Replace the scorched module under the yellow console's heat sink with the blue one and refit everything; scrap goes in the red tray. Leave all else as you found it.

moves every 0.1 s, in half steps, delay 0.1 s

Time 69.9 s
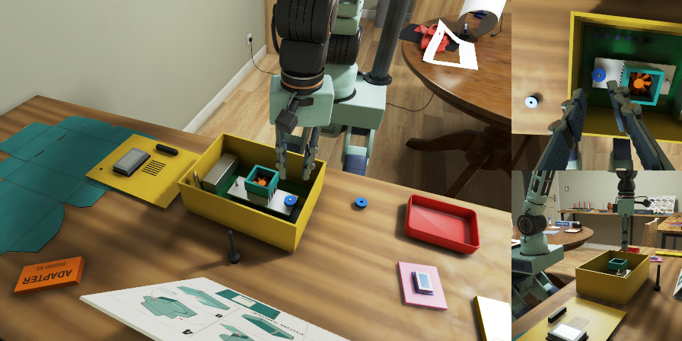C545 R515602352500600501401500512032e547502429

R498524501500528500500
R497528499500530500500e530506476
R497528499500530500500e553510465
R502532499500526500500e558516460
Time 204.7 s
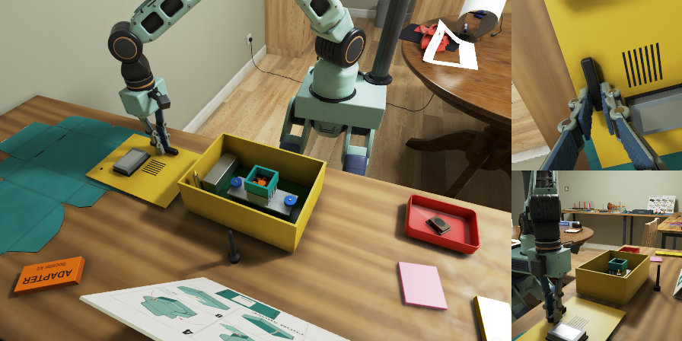C545 R430628407500600500457501410014e507520427

R500478500
R500452500
R505418497
R513392495
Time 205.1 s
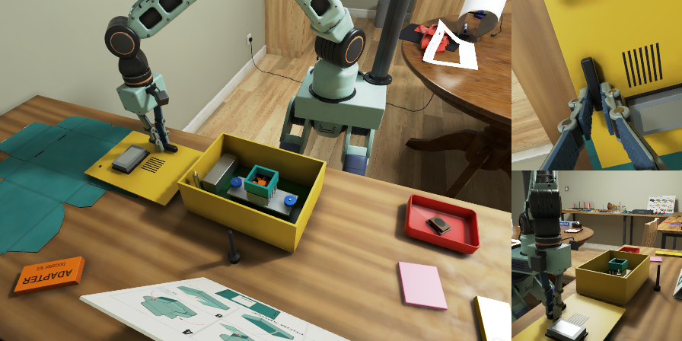C545 R430624407501600501457501410013e508519428

R530380488
R546384480
R567402473
R586420464
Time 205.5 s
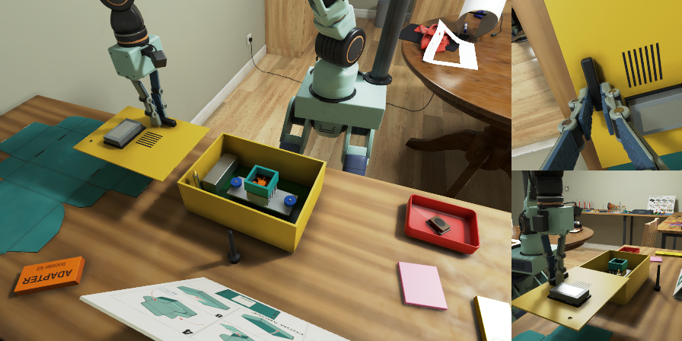C545 R436600404500600501457501410013e518511432

R602440457
R608460454498498501500
R614480453
R616494454499498498500
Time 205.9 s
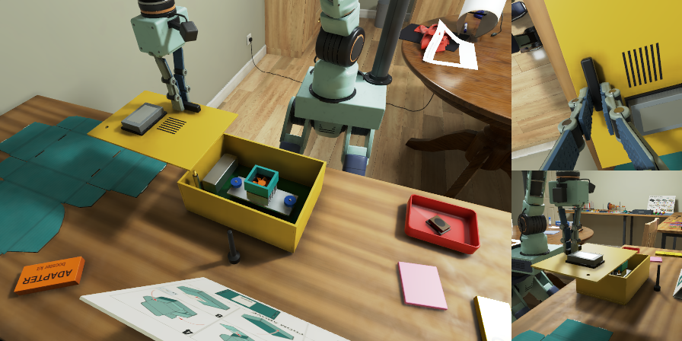C545 R454587397500600501457501410013e534502437

R614508453
R614518453
R614528453497498499500
R609534456
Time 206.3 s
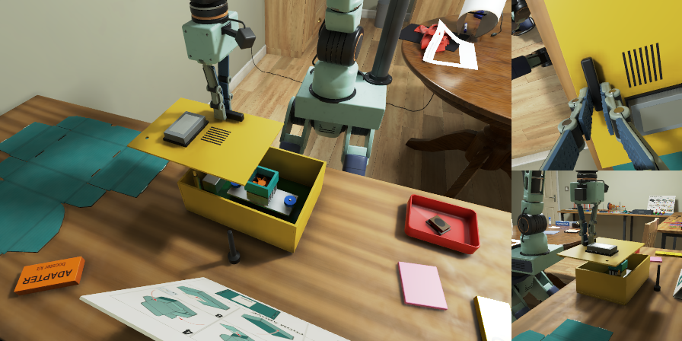C545 R482588386500600501457501410013e545498444

R587538464
R563540473
R531534487
R510524497
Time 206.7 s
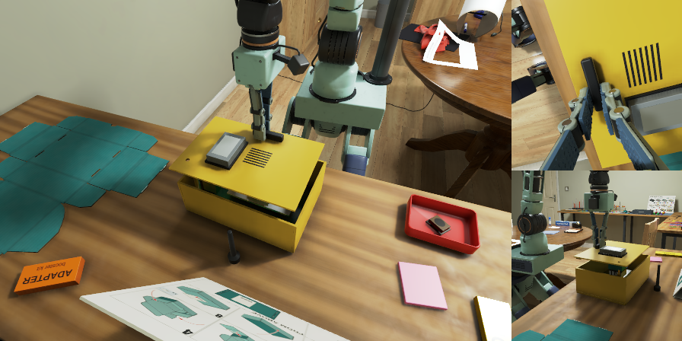C545 R501597378500600501458501409013e549497445

R500512500
hold
R498498501
hold
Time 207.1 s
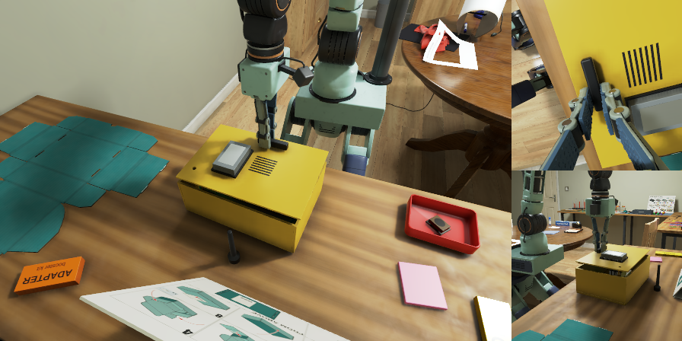C545 R503600377501600501458501409013e549498444

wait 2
R500500500497502502500
R500504500497504502500
R502506499499504503500
R501508497
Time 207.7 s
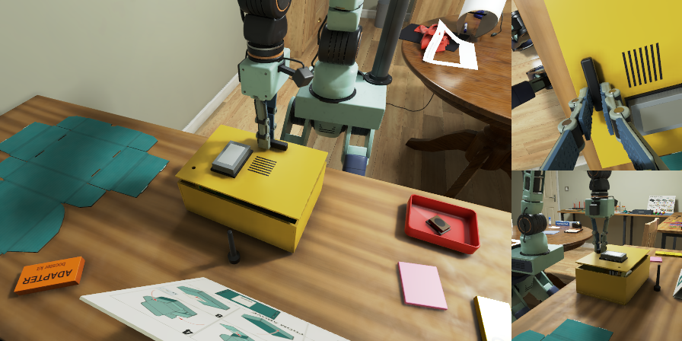C545 R502601377500600500457500410013e549497445

R499510498
R498510501
R500508500
hold
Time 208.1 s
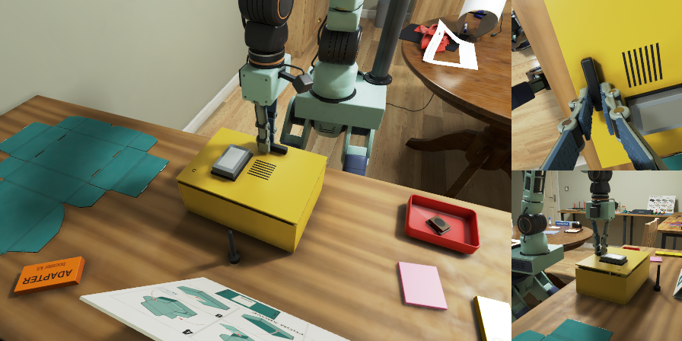C545 R502604377500600500456500410013e549498443

R499502498
R500504500497500502500
R500508500
R501508502497500502500
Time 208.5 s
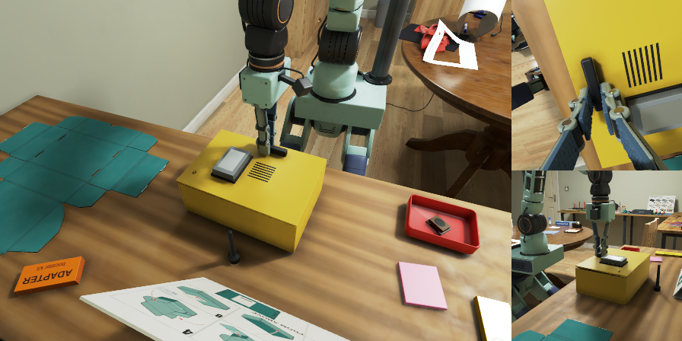C545 R502605377499600500456500410013e548498443

R500504500497500502500
hold
hold
R500498500498500501500
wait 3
R500500500500500500529
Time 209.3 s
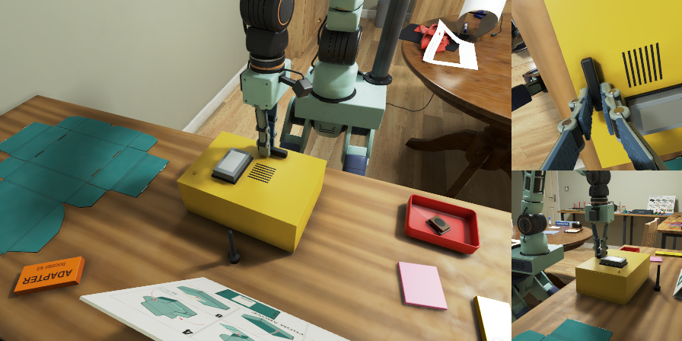C545 R503606377499600498456498410013e549498443

hold
hold
hold
hold
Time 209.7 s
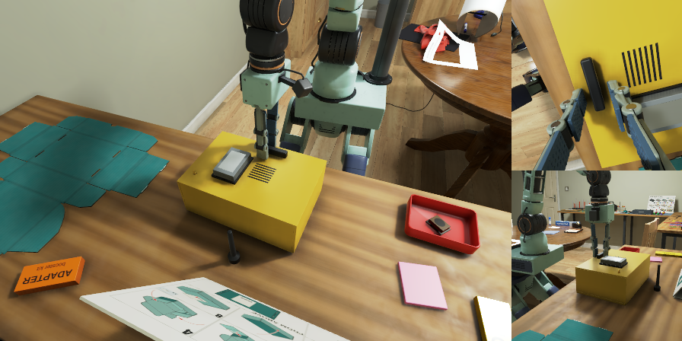C545 R502606377499600498456498410040e548498443

hold
R500496500
R500480500
R499460498500494500500
